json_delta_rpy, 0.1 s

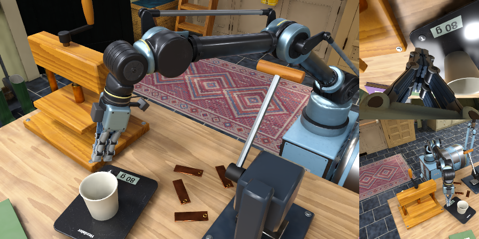R 578 974 89, 15 32 -94, -90 44 0, 0. Camera 76 1281 621, 50 -62 -61, -78 -63 0

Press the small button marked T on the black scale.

{"arm": {"position": {"x": -7.3, "y": -6.8, "z": 18.5}, "rotation": {"roll": 0.2, "pitch": -0.3, "yaw": 0.0}, "grip": 0.33}}
